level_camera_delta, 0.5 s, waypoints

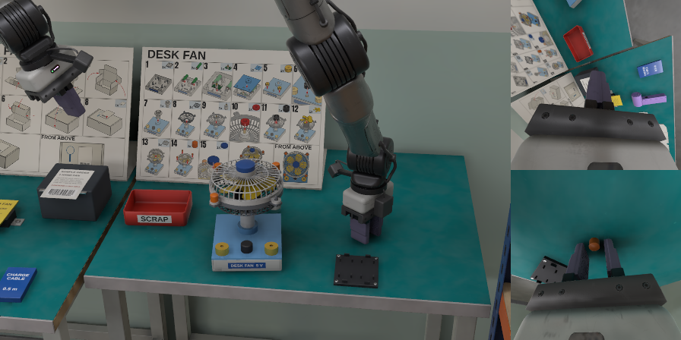R 197 856 1255, 0 100 0, 72 0 69, 28. L -333 559 1221, 36 92 11, -62 33 -71, 0. Base. Camera 873, -1 49 87, 100 3 0

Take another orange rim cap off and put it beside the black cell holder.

R451402516500553500500 L500500500 B500500500
